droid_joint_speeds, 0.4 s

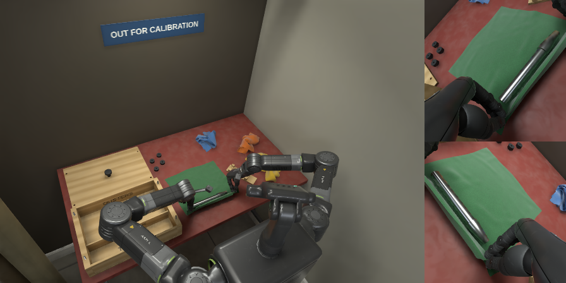R joints 87 60 -101 114 72 -57 41, 421 -217 904, -27 0 -96, 90 34 -26, 0, tips 15 39 126, 24 50 126, 8 51 127, -10 43 56, -22 42 51. L joints 94 28 -109 108 68 -58 70, 422 28 904, -27 0 -96, -90 35 26, 0, tips 17 -39 125, 23 -49 125, 8 -49 126, -10 -43 56, -22 -42 51. Torso joints 321. Base. Camera -194 369 2026, 60 -40 -69, -49 -87 9

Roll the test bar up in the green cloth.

[0.13, -0.21, -0.06, -0.42, 0.56, -0.17, -0.35, 1.00, 0.000, 0.000, 0.000, 0.000, 0.000, 0.000, 0.000, 0.000, 0.000, 0.000, 0.000, 0.000, 0.000, 0.000, 0.000, -0.02, -0.08, 0.10, -0.41, 0.61, -0.08, -0.53, 1.00, 0.000, 0.000, 0.000, 0.000, 0.000, 0.000, 0.000, 0.000, 0.000, 0.000, 0.000, 0.000, 0.000, 0.000, 0.000, -0.005, 0.000, 0.000, 0.000]
